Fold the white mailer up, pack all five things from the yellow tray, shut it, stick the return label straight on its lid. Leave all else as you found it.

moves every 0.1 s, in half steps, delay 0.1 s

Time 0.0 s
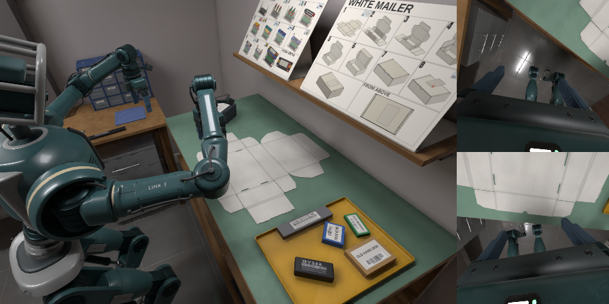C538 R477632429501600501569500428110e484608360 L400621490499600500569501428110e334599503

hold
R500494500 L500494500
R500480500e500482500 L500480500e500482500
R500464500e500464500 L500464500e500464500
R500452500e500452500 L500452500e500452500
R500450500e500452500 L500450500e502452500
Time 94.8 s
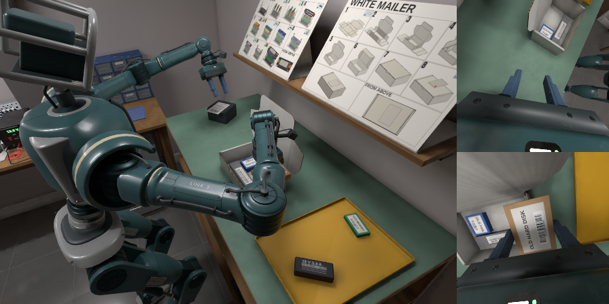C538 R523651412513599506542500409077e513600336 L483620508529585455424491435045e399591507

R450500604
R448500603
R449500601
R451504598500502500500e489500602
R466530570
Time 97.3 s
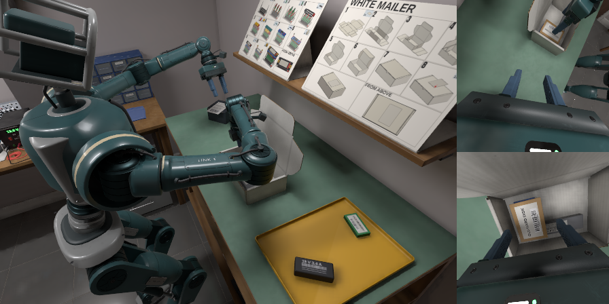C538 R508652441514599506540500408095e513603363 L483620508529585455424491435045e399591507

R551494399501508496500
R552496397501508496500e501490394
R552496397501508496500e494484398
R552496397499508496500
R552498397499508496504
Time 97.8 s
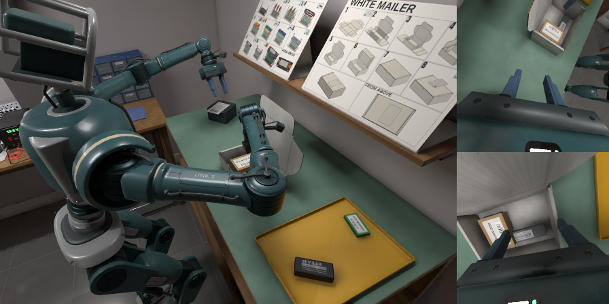C538 R522651414518598506534500406095e513600336 L483620508529585455424491435045e399591507

R552498397501508496503
R554498397501508496500
R553496399501506496500
R561498403501506496500
R570500409501508496500
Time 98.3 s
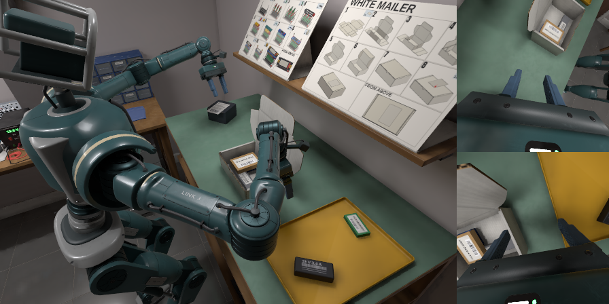C538 R536650388522597506528500404098e504598312 L483620508529585455424491435045e399591507

R583504424501508496505
R594510437501506496503
R604514456501506496500
R609516471501506496500e518502529
R610516484499504496500e528504547
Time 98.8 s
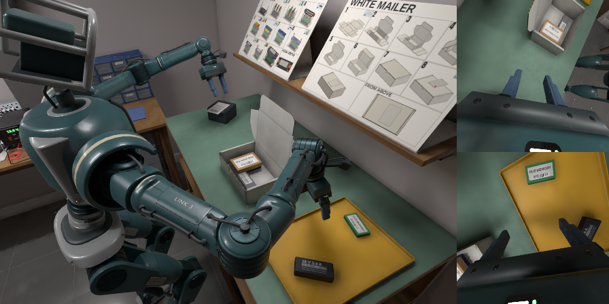C538 R561653373524597506522500402101e503598310 L483620508529585455424491435045e399591507

R613516489499504496500e533508561
R613518490501504496500
R610518494501504496505
R572510498
R530504503499500496497
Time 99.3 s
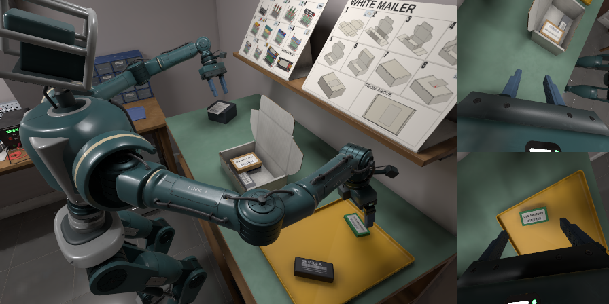C538 R587657371526597505519500402106e510601327 L483620508529585455425491435045e399591507

hold
hold
R500500500
hold
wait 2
R500524502
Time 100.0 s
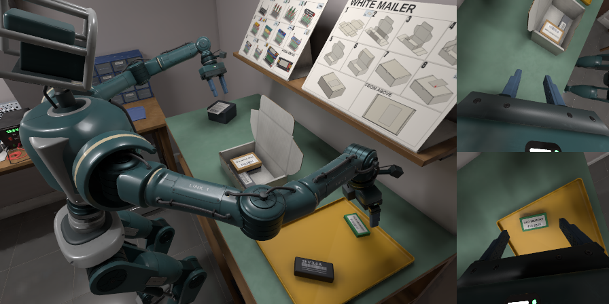C538 R588657371527596505519500402102e510601327 L483620508529585455424491435045e399591507

R500546502
R502558500
R502554498
R500550500
R500544500
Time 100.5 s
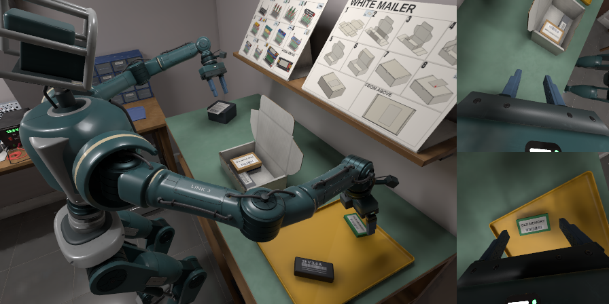C538 R588669371527596505519500402102e510605329 L483620508529585455424491435045e399591507

R500534500
R500526498
R500514500
hold
hold
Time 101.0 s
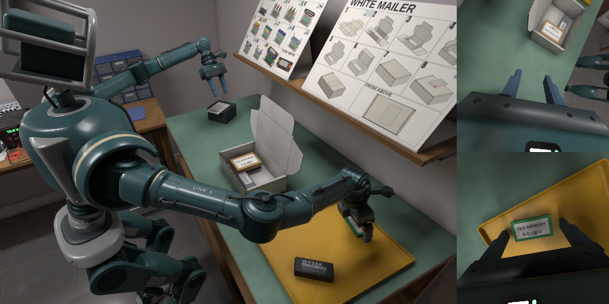C538 R588676371527596505519500402102e510608330 L483620508529585455424491435045e399591507

R500500500500502500466
hold
hold
hold
hold
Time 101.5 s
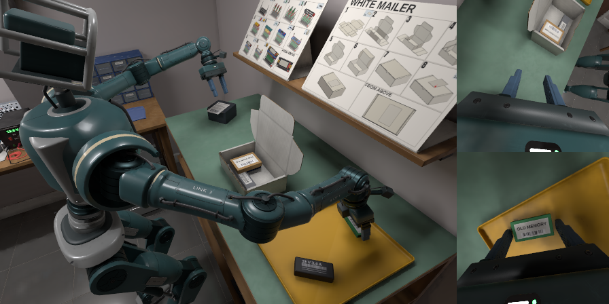C538 R588676371527596505519500402078e510608330 L483620508529585455424491435045e399591507

hold
R500496500
R500478500
R500456500
R500432500e503468488
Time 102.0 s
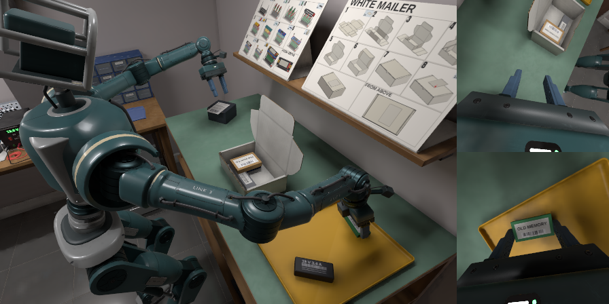C538 R588673371527596505519500402077e510606329 L483620508529585455424491435045e399591507

R500422500
R500446500
hold
hold
hold
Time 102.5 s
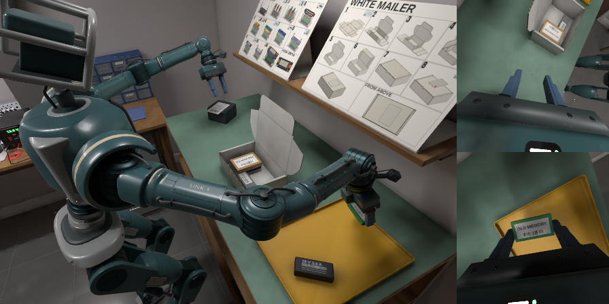C538 R588661371527596505519500402077e510602328 L483620508529585455424491435045e399591507

R458490505500498500500
R414480507500496500500
R392474508502494502500
R391476510502494502500
R392478515500494502500
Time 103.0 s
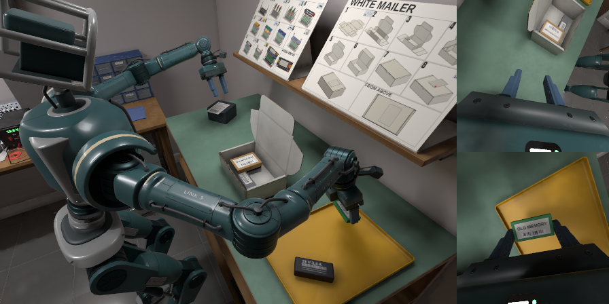C538 R569656373528596506522500402077e504599313 L483620508529585455424491435045e399591507

R393478519500494502500
R395478530500494502500
R402482546500494502500
R412488564500492502500
R425492579500490502500e524502538
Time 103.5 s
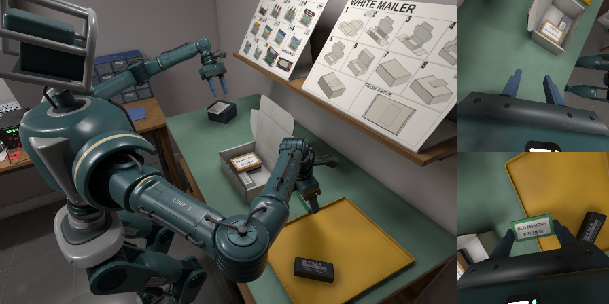C538 R545651380527596507527499404077e501598308 L483620508529585455424491435045e399591507

R438498593500490502500e534502557
R451500600502490502500
R456502603502490502500
R458500603500490500500
R458502603500490500500
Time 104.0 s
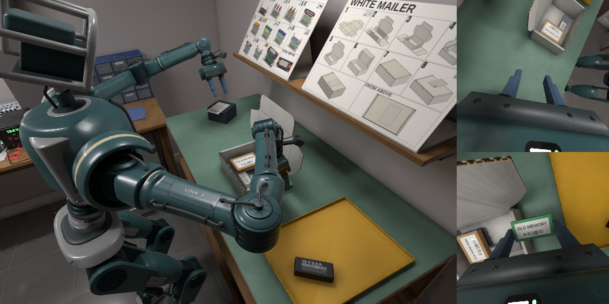C538 R531651405525596510535500406077e510600327 L483620508529585455424491435045e399591507

R464506598500490498500
R470524579500492500500
R478546554500494500500
R490564528
R498572510e496526507
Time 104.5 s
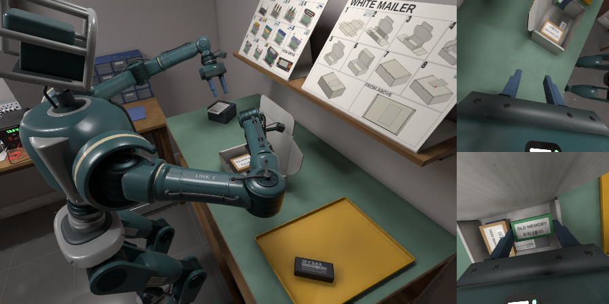C538 R523658425525596511541499409077e513605344 L483620508529585455424491435045e399591507

R500574500e496524501
R500572498e495524503
R500558500
R500540500
R500520498
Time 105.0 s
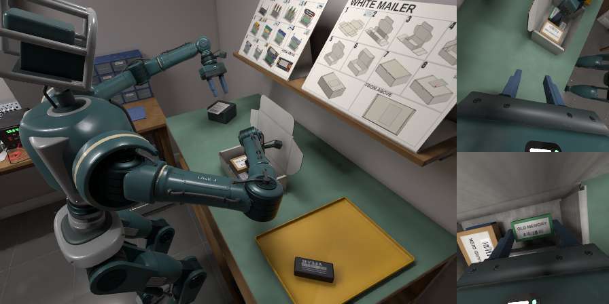C538 R522675425525596511541500409077e512611345 L483620508529585455424491435045e399591507

R500506500
hold
hold
R500504498500500502514
R500504498500500502510
hold
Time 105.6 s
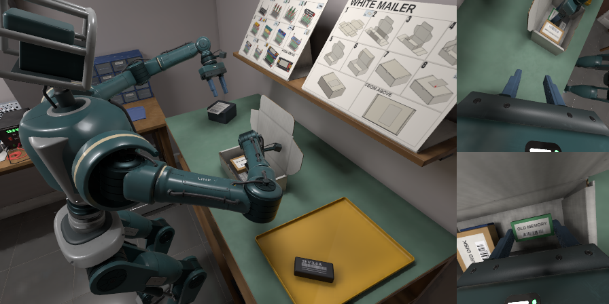C538 R523676425525596512541500409082e512612345 L483620508529585455424491435045e399591507

R498500500500500500500
R498478500
R500442500
R502414502
R500406502
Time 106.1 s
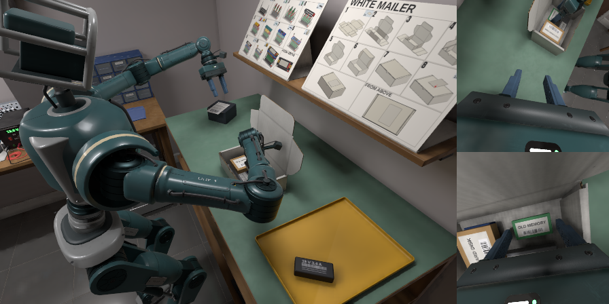C538 R523669425525596512541500409087e513608344 L483620508529585455424491435045e399591507

R504416482500504502500
R513432450499510504500e499464457
R520456418498516508496e492470426
R525478399500520510500e482482414
R528492392500524510500e474486404
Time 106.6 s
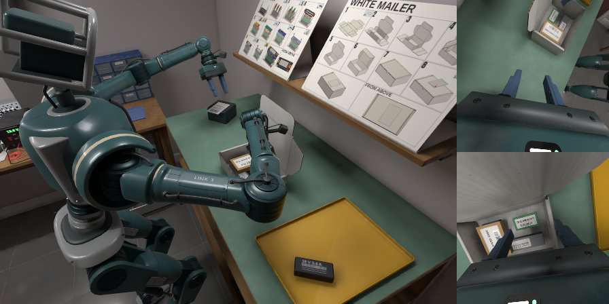C538 R526651411522597509532501405083e511601331 L483620508529585455424491435045e399591507

R529496388500524510500
R529496388497524512495
R529498388497524512500
R529500388498524510500
R529502388500522510500
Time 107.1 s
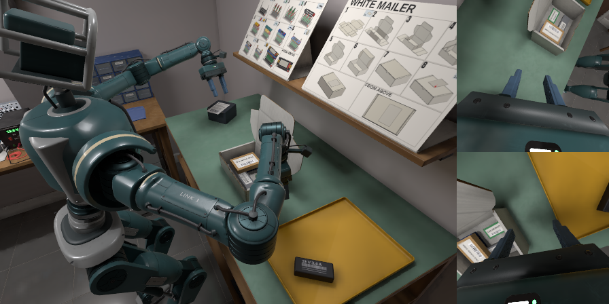C538 R533651384515599504513502401078e502597308 L483620508529585455424491435045e399591507

R527508387500522510496
R527512389498524510500
R529516390498524510497
R529518390498524510500
R529520390498522510500
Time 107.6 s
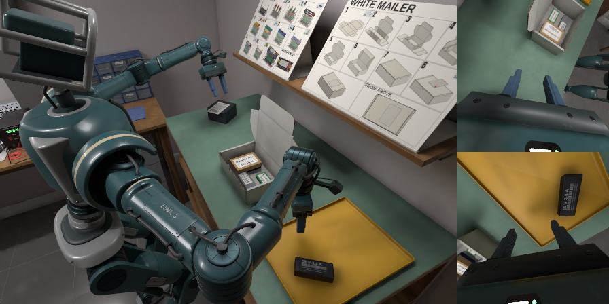C538 R541653355506600501492502400071e491594294 L483620508529585455424491435045e399591507

R526522391498522510500
R521518415500518508500
R510510455
R502502490498502500503
R500500502
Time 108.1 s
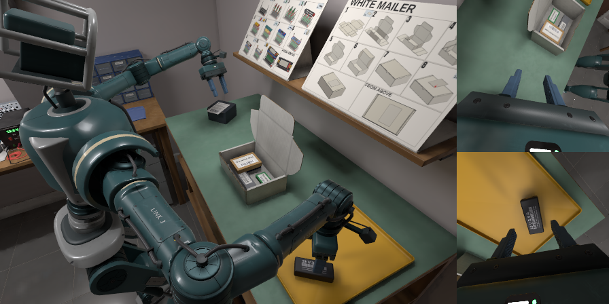C538 R546657335500600501478501403071e486592291 L483620508529585455424491435045e399591507

hold
hold
R500500500500500500503
R500500500500500500503
R500500500500500500495
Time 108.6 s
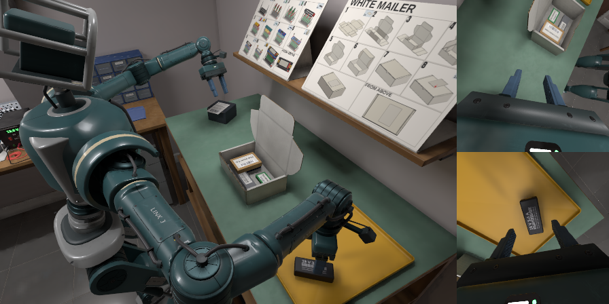C538 R546657336500600500477500403074e487592291 L483620508529585455424491435045e399591507

hold
hold
R500524502
R497548503
R498558502
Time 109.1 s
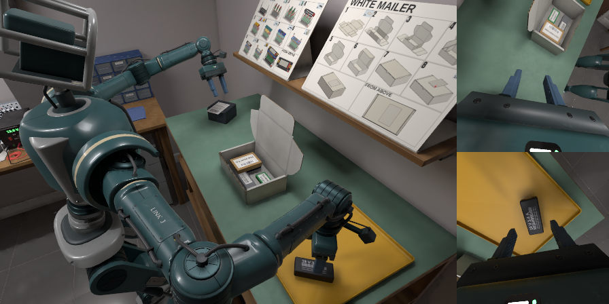C538 R546660336500600500477500403069e487593291 L483620508529585455424491435045e399591507

R500552500
R500546500
R500544500
R500536500
R500528500
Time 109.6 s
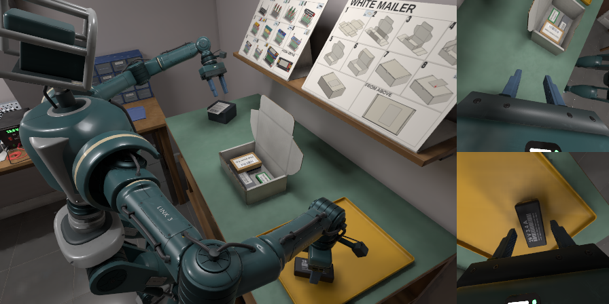C538 R546673336500600500478500403069e489594293 L483620508529585455424491435045e399591507

R500516500
hold
hold
R500500500500500500465
hold
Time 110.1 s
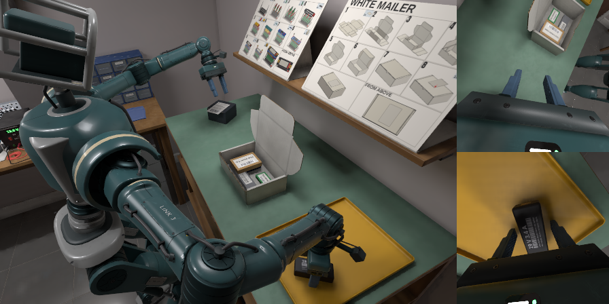C538 R546676336500600500478500403068e490595294 L483620508529585455424491435045e399591507

hold
hold
hold
hold
R500496500
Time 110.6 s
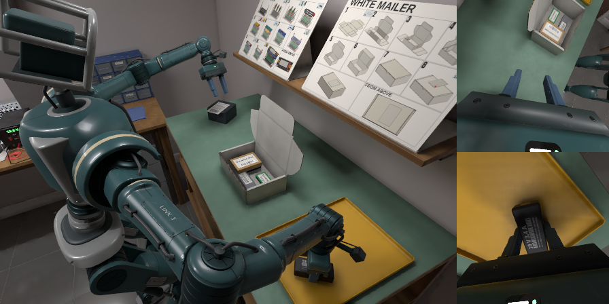C538 R546676336500600500478500403043e490595294 L483620508529585455424491435045e399591507

R500478500
R500454500
R500430500
R500420502
R500446500
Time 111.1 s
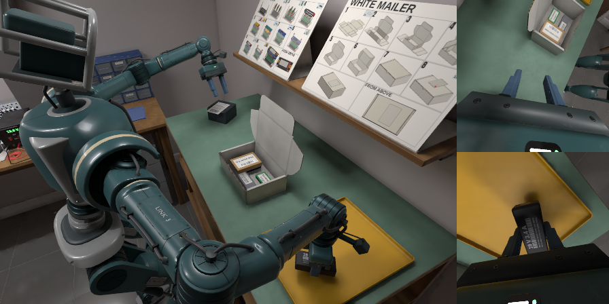C538 R546664336500600500478500403043e487593291 L483620508529585455424491435045e399591507

R500480500
R500498500
hold
R497498503500498500500
R489492522500484500500
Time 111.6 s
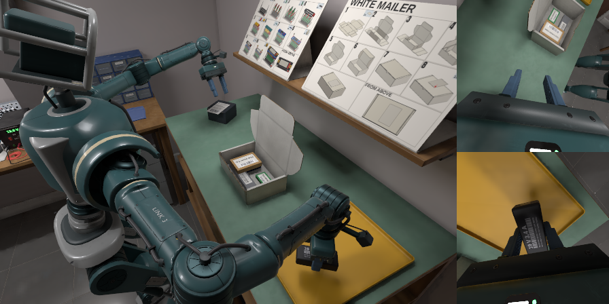C538 R546661336500600500478500402043e487592291 L483620508529585455424491435045e399591507

R483486541500468500500
R478482552500462500500
R476482554500460500500
R476482554502460500500
R478482554502460500500
